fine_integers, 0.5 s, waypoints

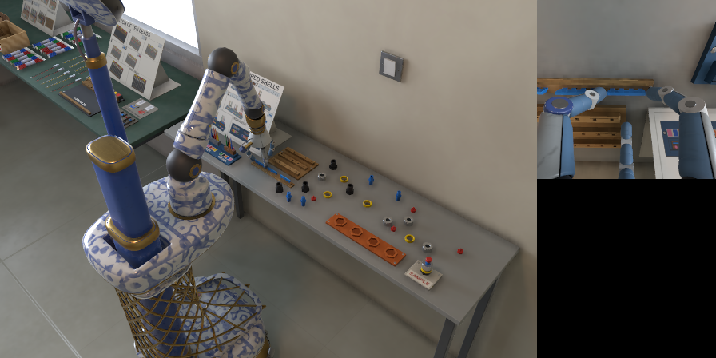R 472 74 811, 11 -1 -99, 50 87 5, 66, tips 0 -41 147, 35 20 146, -36 20 146. Base. Camera -623 -1099 2099, 52 55 -66, 70 -72 -4
47159,7403,81088,7826,29312,326,6580,0,-4092,14652,3547,2018,14606,-3560,2028,14608,0,0,0

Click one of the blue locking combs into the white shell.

47164,7417,81108,7821,29308,329,3809,0,-3443,14606,2999,1631,14553,-2952,1744,14614,1,2,0
